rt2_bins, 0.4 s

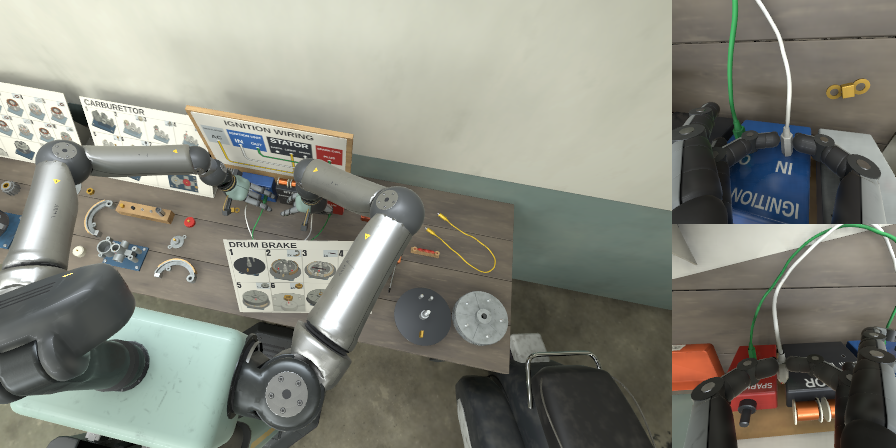R 565 -129 129, 12 7 -99, -7 100 6, 6, tips 0 -14 128, 23 89 140, 0 9 130, -23 78 145. L 596 100 66, 17 -22 -96, 10 97 -20, 12, tips 0 18 128, 23 -78 145, 0 -12 131, -23 -77 145. Base. Camera 105 -301 1208, 37 8 -93, 21 -98 0

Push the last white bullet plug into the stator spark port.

0 128 128 128 128 128 128 255 128 128 128 128 128 128 128 128 128 128 128 128 128 128 128 128 128 128 207 128 129 128 128 112 118 128 125 128 128 110 116 128 128 128
